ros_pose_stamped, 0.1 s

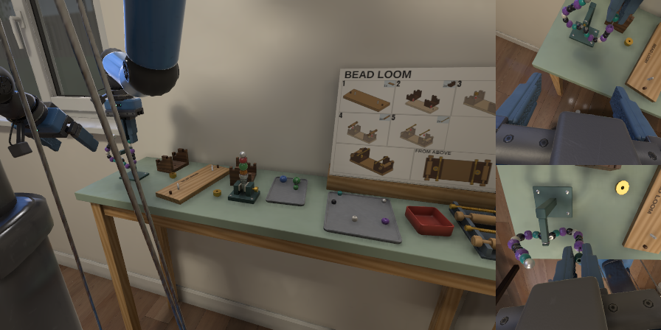R 521 38 976, 0 0 -100, -24 -97 0, 12. L 372 127 1008, 67 -15 -73, -22 -98 0, 94. Base. Camera -312 -246 1197, 92 -10 -37, -11 -99 -2
right_pose: {position: {x: 0.5211, y: 0.0376, z: 0.9764}, orientation: {x: 0.992, y: -0.123, z: 0.000, w: 0.000}}
right_gripper: {position: 0.0123}
left_pose: {position: {x: 0.3718, y: 0.1268, z: 1.0075}, orientation: {x: 0.924, y: -0.101, z: 0.365, w: 0.042}}
left_gripper: {position: 0.0940}
base: {forward: 0.0000, left: 0.0000, turn_left: 0.000}

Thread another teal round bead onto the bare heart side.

right_pose: {position: {x: 0.5212, y: 0.0376, z: 0.9671}, orientation: {x: 0.992, y: -0.123, z: 0.001, w: 0.000}}
right_gripper: {position: 0.0000}
